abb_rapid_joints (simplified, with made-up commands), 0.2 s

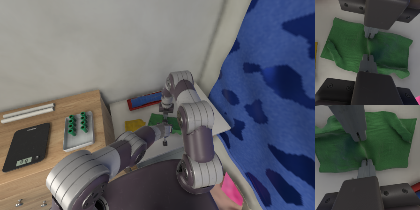R joints 10 51 29 72 3 34 -166, 476 -257 31, -10 5 -99, 45 89 0, 2. L joints -56 36 80 24 -63 17 85, 404 -223 38, 49 -28 -82, -48 -88 1, 2. Torso joints 737. Base. Head -20 52. Camera 13 -28 829, 58 -21 -79, -34 -94 0
T_ROB_R: MoveAbsJ [10.2,50.6,29.4,72.1,3.3,33.8,-166.0], v10, fine, tool0;
T_ROB_R: g_MoveTo 1.9;
T_ROB_L: MoveAbsJ [-56.3,36.2,80.3,24.1,-63.0,16.7,85.4], v10, fine, tool0;
T_ROB_L: g_MoveTo 1.9;
Set_torso [737.1];
Set_base [0.0,0.0,0.0];
Set_head [-20.0,52.0];

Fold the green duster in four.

T_ROB_R: MoveAbsJ [10.2,48.5,29.1,73.3,3.2,35.1,-165.9], v80, fine, tool0;
T_ROB_R: g_MoveTo 0.0;
T_ROB_L: MoveAbsJ [-56.2,33.2,79.9,27.2,-61.5,17.0,83.9], v80, fine, tool0;
T_ROB_L: g_MoveTo 0.0;
